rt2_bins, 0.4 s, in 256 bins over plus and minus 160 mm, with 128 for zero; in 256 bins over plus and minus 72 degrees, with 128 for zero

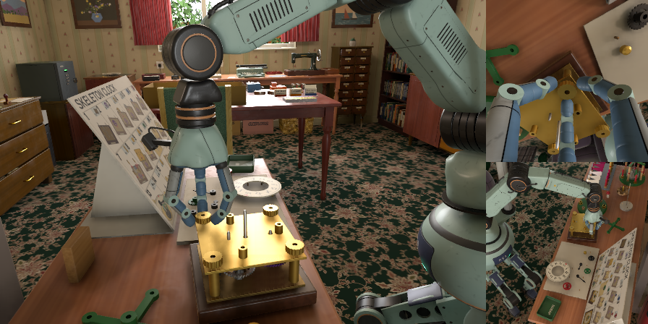R 434 364 95, -1 1 -100, -54 -84 0, 30, tips 0 -23 147, 20 12 147, -20 12 147. Base. Camera 200 816 360, 32 -89 -33, -94 -33 -2

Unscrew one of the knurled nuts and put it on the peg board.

0 128 128 127 128 128 132 242 128 133 128 123 125 128 133 125 128 128 128 128
